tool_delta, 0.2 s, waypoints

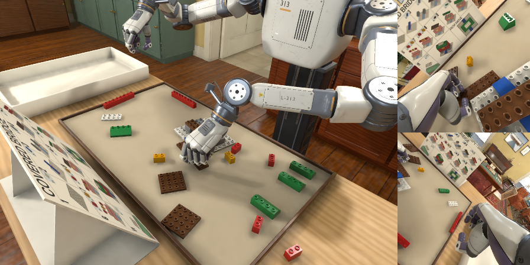R -199 338 943, -1 100 0, -59 0 -81, 15, tips 18 26 106, 17 68 107, 6 44 74, -10 40 66, -21 40 59. L 13 507 560, 0 100 0, 85 0 53, 7, tips 17 -31 107, 18 -63 108, 6 -44 68, -10 -41 61, -21 -40 55. Base. Camera 519, 2 59 81, 100 -3 0

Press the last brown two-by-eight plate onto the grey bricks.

R500500500500500500501t500500501i500500500m500500500r500500499l500500500 L500500490500500500493t500497499i500502500m500500502r501501500l500500500 B500501500
